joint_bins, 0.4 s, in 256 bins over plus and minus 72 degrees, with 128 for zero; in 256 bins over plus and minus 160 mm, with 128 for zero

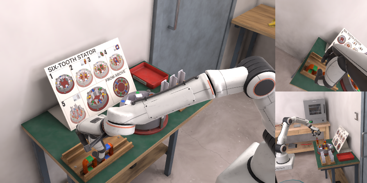R joints -57 28 85 -60 61 64, 530 521 103, 5 -1 -100, 100 0 5, 17, tips 24 40 155, 24 94 157, 9 62 105, -14 57 94, -31 55 85. Torso joints 388. Base. Camera -103 924 961, 56 -56 -61, -68 -73 4

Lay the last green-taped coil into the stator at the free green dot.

128 129 126 129 128 127 31 128 128 128 128 128 128 128 128 128 128 128 128 128 128 128 128 128 128 128
